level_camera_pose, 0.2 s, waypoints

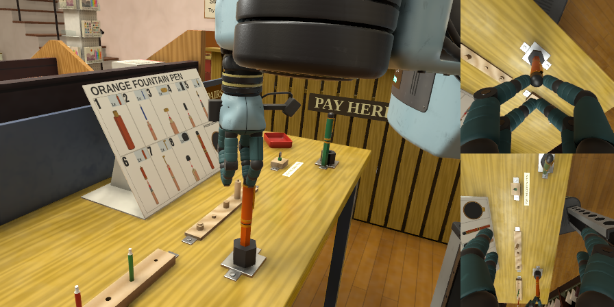R 213 67 902, 0 100 0, 91 0 -42, 112, tips 19 -66 131, 19 66 131, -19 66 131, -19 -66 131. L 22 228 529, 0 100 -1, 17 -1 -98, 12, tips 19 13 130, 19 -15 130, -19 -7 130, -19 5 130. Base. Camera 397, 1 34 94, 100 -4 0
R553517475500600500591500458112t500500500i500500500m500500500r500500500 L505557382500600499517499402012t500500500i500500500m500500500r500500500 B500500500

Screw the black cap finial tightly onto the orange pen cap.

L505557382500600499518499402030t500519505i500483504m500482505r500519505
